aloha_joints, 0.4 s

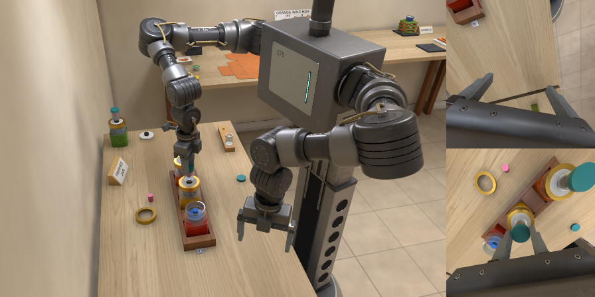R joints 98 14 -115 113 -66 -2 56, 440 -112 1048, 0 0 -100, -76 -65 0, 36. L joints 111 44 -126 125 -64 1 -151, 429 310 1093, 0 0 -100, -68 73 0, 110. Torso joints 906. Base. Camera 858 826 1832, -42 -71 -57, -87 50 1
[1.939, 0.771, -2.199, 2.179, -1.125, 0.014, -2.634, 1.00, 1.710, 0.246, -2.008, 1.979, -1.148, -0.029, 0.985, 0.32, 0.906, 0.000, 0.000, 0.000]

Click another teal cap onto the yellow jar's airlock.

[1.940, 0.770, -2.199, 2.180, -1.126, 0.013, -2.632, 1.00, 1.711, 0.247, -2.007, 1.981, -1.148, -0.030, 0.986, 0.46, 0.906, 0.000, 0.000, 0.000]
